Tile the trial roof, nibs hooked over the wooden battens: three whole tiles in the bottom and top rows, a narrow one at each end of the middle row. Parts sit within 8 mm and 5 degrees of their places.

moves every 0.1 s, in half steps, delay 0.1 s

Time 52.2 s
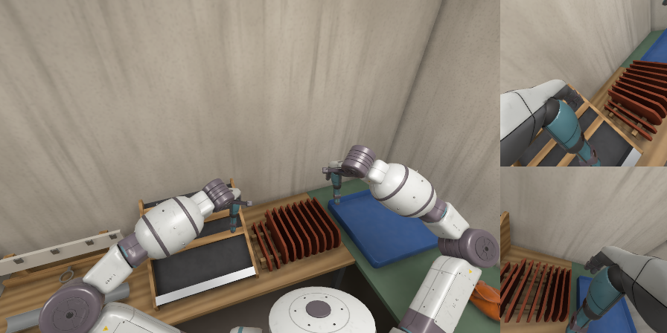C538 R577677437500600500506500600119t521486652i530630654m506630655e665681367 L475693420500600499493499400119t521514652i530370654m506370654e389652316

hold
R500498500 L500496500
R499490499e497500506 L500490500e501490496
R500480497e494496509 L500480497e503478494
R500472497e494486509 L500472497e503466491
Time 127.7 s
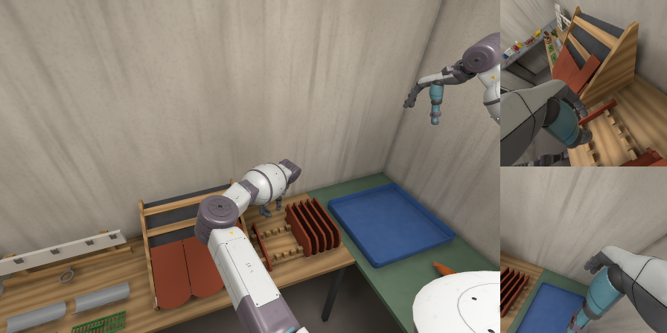C538 R651606459500600500487500599119t521486652i530630654m506630655e711623363 L514728455523597507593476528028t521466654i530418654m506417655e469641369

L391492465503500500500e418490441
L389496464508502497500e410496431
L388502463517502494500e400500413
L389512458525504491500e395510399
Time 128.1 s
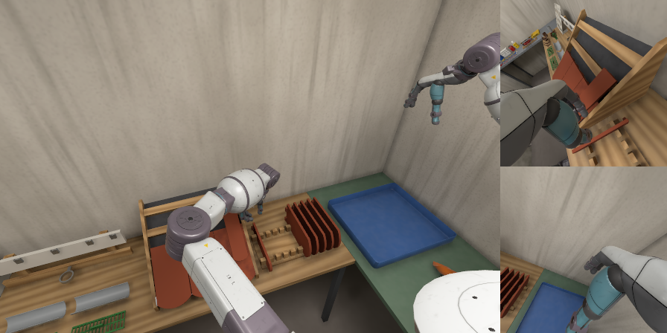C538 R652606459500600500487500599119t521486652i530630654m506630655e711622363 L491726448524596511593474526028t521466654i530418654m506417655e451639356

L401518461531504488500e397518390
L415520464534504488500e407524386
L428524468537506488500e419532389
L435526472537506488500e430534389
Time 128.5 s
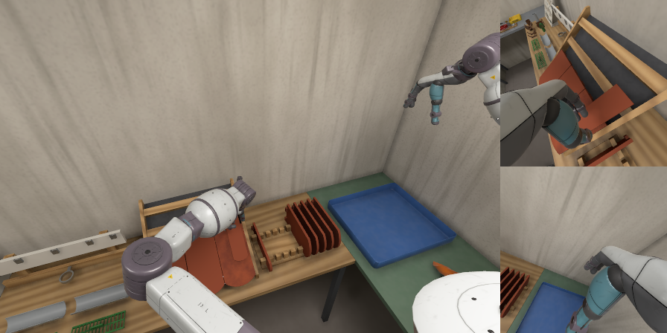C538 R651605459500600500487500599119t521486652i530630654m506630655e711623363 L472730441532590531591462516028t521466654i530418654m506417655e430642334

L440534475535504487500e441538397
L445536485534504488500e454536410
L458550497524504493500e476534448
L473554513516502496500e493528484
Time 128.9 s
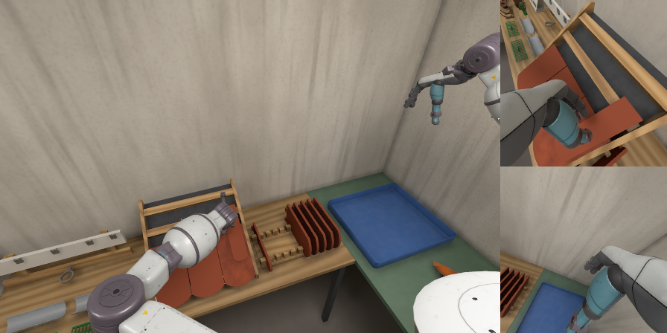C538 R651606459500600500487500599119t521486652i530630654m506630655e711623363 L460737437540577550588453502028t521466654i530418654m506417655e417649313

L493548524508500497500e506518514
L507546521
L514520520
L517504511
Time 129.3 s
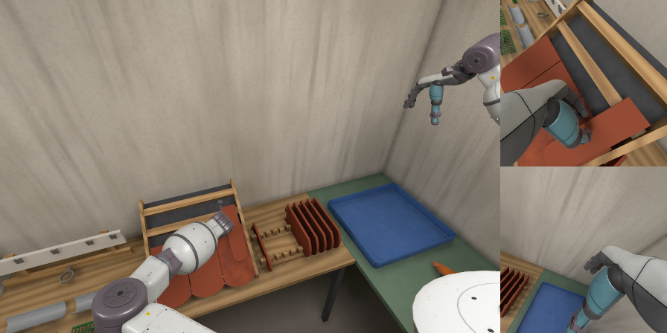C538 R651606459500600500487500599119t521486652i530630654m506630655e711623363 L459746441542573553587451499028t521466654i530418654m506417655e417654313

L517502503
L516502501
L511500503
Lm500502499
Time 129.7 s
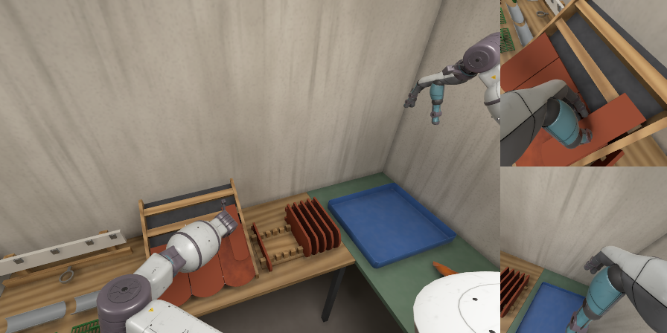C538 R651605458500600500487500599119t521486652i530630654m506630655e711622363 L462746442541573554587451499029t521466654i530418654m506416655e418654316

hold
hold
hold
L491494494
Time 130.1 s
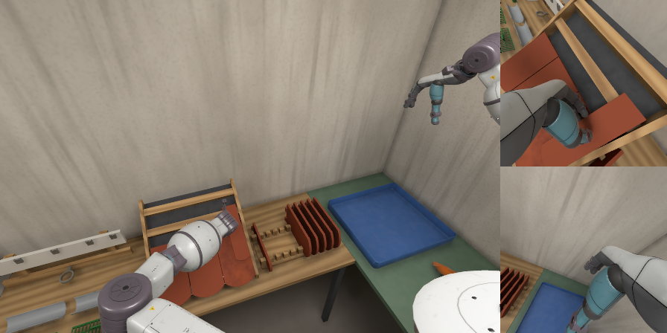C538 R651606459500600500487500599119t521486652i530630654m506630655e711623363 L462746443541574554587451499028t521466654i530418654m506417654e419654316

L486488489
L483474480
L493462476
L525454483497500500500e499478493
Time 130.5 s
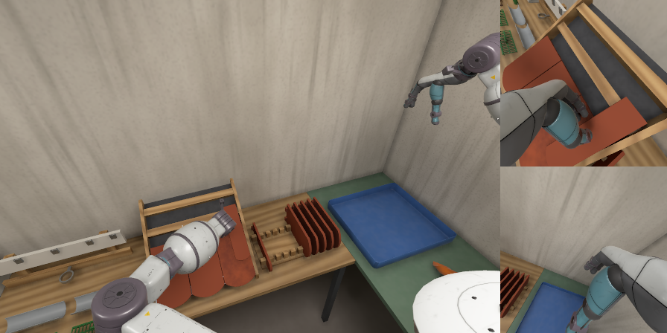C538 R651606459500600500487500599119t521486652i530630654m506630655e711623363 L460742440541573554587451499028t521466654i530418654m506418654e417654313

L558454495493500501500e511474525
L569460512483498506500e527470558
L564476518473496510500e542472583
L553476527468496510500e552466590
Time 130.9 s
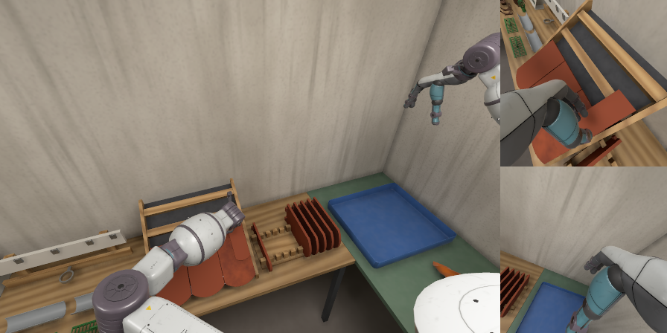C538 R651606458500600500487500599119t521486652i530630654m506630655e711623363 L470734439539578548588453504028t521466654i530418654m506418654e419649316

L545482525463494512500
L543484525462494513500
L550486527462496513500
L565488533463496512500
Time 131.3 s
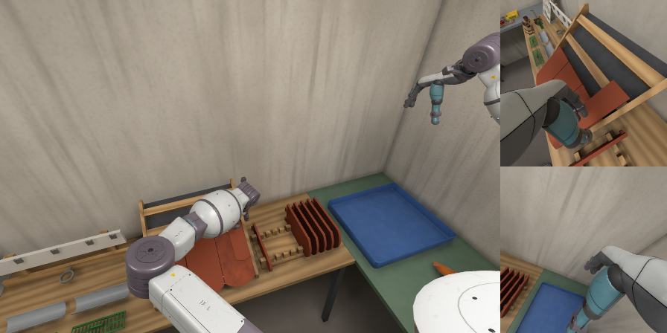C538 R651605459500600500487500599119t521486652i530630654m506630655e711622363 L479730443530591528591464518028t521466654i530418654m506418654e431643335

L582492539466494512500e604486608
L598500540473496510500e608492601
L608504539482498507500e604500586
L612506537e594506570
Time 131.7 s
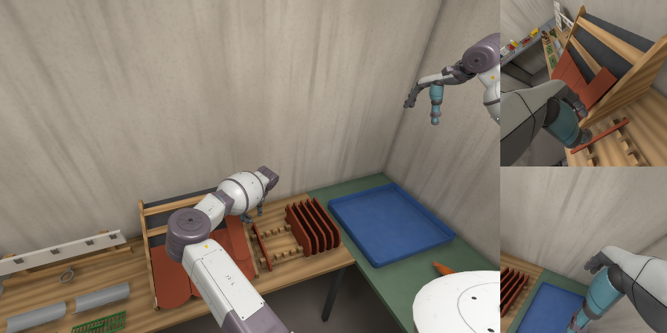C538 R651606459500600500487500599119t521486652i530630654m506630655e711623363 L497730450523597508593475528028t521466654i530418654m506418654e451640356

L611508533e587510557
L609512529e584514552
L608510530e585514547
L608516530e587518546
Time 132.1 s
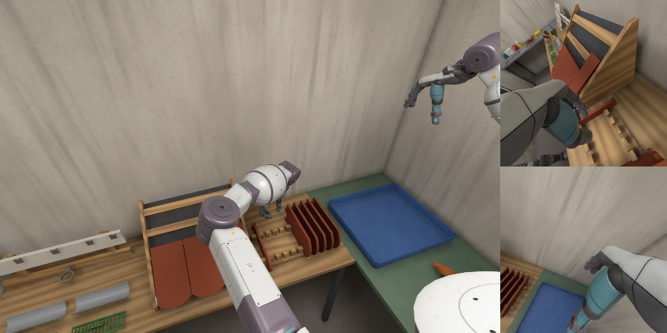C538 R651605459500600501487500599119t521486652i530630654m506630655e711622363 L520731457522597506593477529028t521466654i530418654m506418654e470642370

L606520532500500500500e589522543
L595534529e585530536
L579552525e577538528
L554572517e560546519
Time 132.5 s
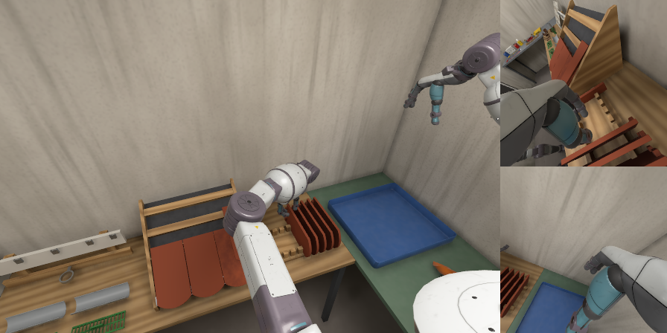C538 R652606459500600500487500599119t521486652i530630654m506630655e711623363 L541737463522597506593477529028t521466654i530418654m506418654e488647379

L534584508e543552514
L516578504e524546507
L506562503e514536503
L499548501e507526499
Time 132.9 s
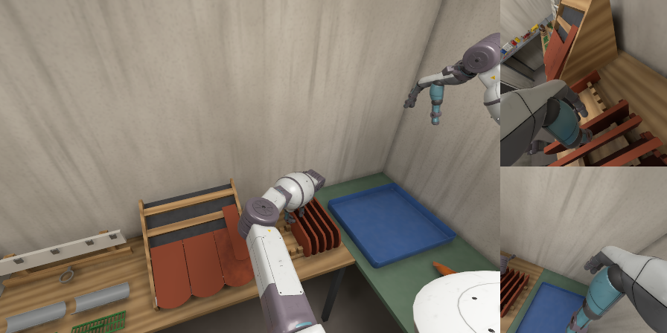C538 R651606459500600500487500599119t521486652i530630654m506630655e711623363 L548753465522597506593477529028t521466654i530418654m506418654e499657382

L499538499
L500524497
Lt500500499
hold
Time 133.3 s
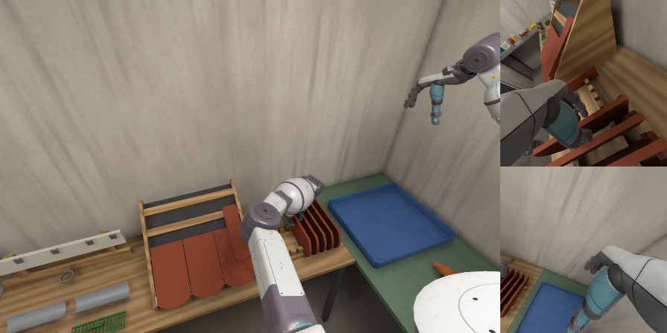C538 R651606459500600500487500599119t521486652i530630654m506630655e711622363 L548760465522597506593477529028t521466654i530418654m506418654e501662382

hold
L499502499t500499500i500501500m500501500
Lt500496500i500504500m500504500
L500500500
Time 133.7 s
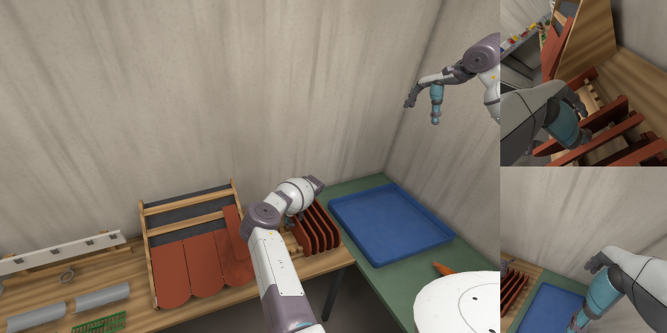C538 R651606459500600500487500599119t521486652i530630654m506630655e711622363 L548760465522597506593477529026t522465653i530418654m506419654e500662382

Lt500497500i500504500m500504500
Lt500497500i500504500m500504500
Li500504500m500504500
Lt500497500i500504500m500504500
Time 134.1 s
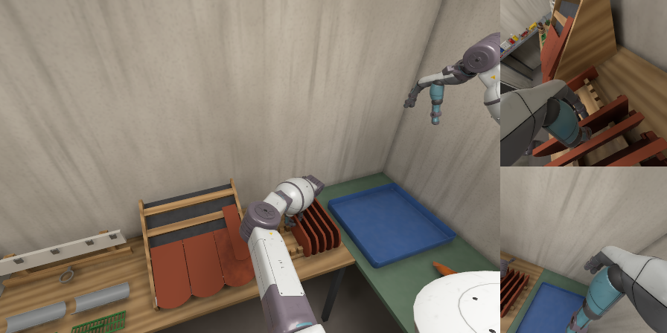C538 R651606459500600500487500599119t521486652i530630654m506630655e711622363 L548760465522597506593477529017t522461653i530423654m506424654e500662382

Lt500497500i500504500m500504500
Lt500501500i500504500m500504500
Li500505500m500504500
Li500505500m500499500
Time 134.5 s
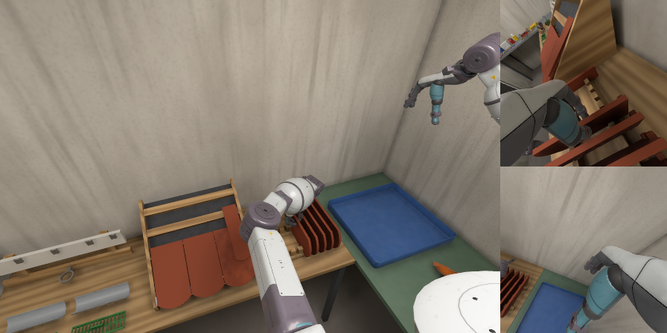C538 R651606459500600500487500599119t521486652i530630654m506630655e711622363 L548760465522597506593477529012t522460653i530428655m506428654e500662382

Li500503500
Lt501489498i499505498m500503499
Lt502477493i499511495m500508497
L500498500t503470489i499517492m501510496
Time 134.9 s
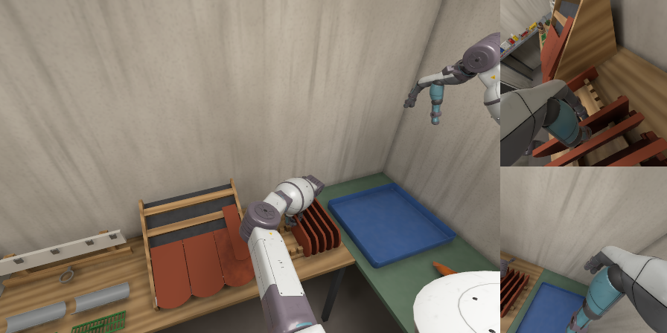C538 R651606459500600500487500599119t521486652i530630654m506630655e711622363 L548760465522597506593477529009t522460653i530430655m506429654e500662382

L501482496504500501500t503473490
L504464490511500503500t503473490i500519492m501510496
L504440487517500503500
L504426484517500503500i499519492e463442489
